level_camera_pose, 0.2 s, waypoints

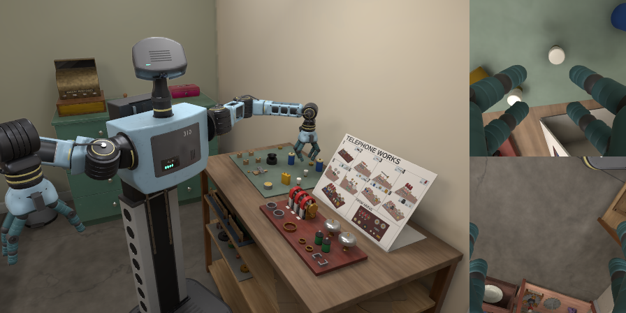R -402 423 532, 0 100 1, 67 -1 74, 112, tips 19 -66 131, 19 66 131, -19 66 131, -19 -66 131. L 330 614 1351, 0 100 -1, 98 0 18, 34, tips 19 25 131, 19 -25 131, -19 -25 131, -19 26 131. Base. Camera 735, 0 41 91, 100 1 0
R399606383500600501567499574112t500500500i500500500m500500500r500500500 L583654588500600499598500518034t500500500i500500500m500500500r500500500 B500500500

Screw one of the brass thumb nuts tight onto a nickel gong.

R400606383500600500568500574112 L595657612500600500597500525035m500500501
